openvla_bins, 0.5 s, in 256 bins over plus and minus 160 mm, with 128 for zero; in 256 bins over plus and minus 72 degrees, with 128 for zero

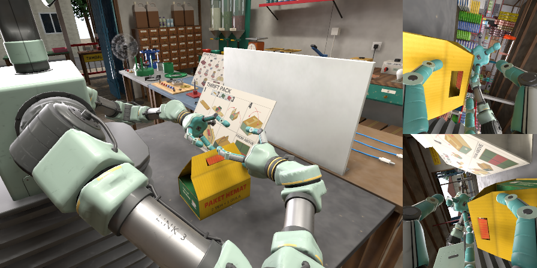R 112 42 694, -43 -25 87, -51 86 0, 109, tips 0 -62 146, 56 31 146, -53 31 146. L 43 21 742, 60 45 -66, 55 -83 -7, 109, tips 0 62 147, 55 -32 147, -53 -31 147. Base. Camera 532, -4 -90 -44

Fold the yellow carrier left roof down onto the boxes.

111 147 144 136 126 96 197 128 128 128 127 128 128 128 128 128 126 158 121 151 151 115 198 128 128 128 128 128 128 128 128 128 128 128 128
